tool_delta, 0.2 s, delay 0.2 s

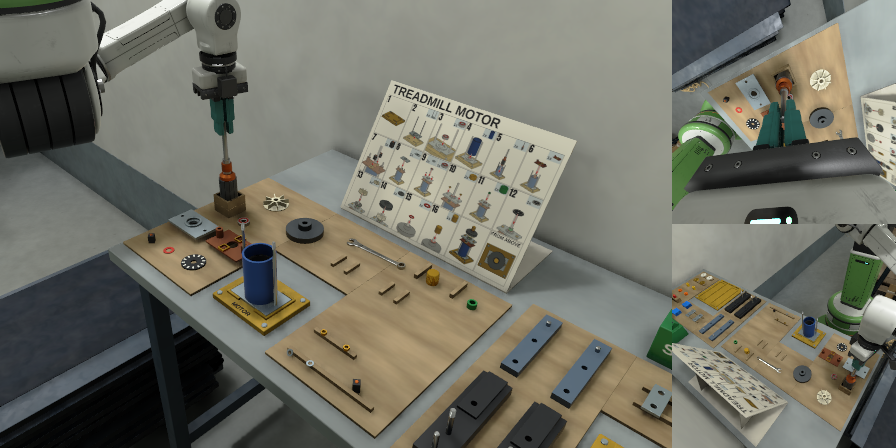R -211 487 1093, 0 100 0, 84 0 54, 9. Base. Camera 686, 2 55 84, 100 -3 0

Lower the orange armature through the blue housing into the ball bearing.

R500500500500500500491 B500500500
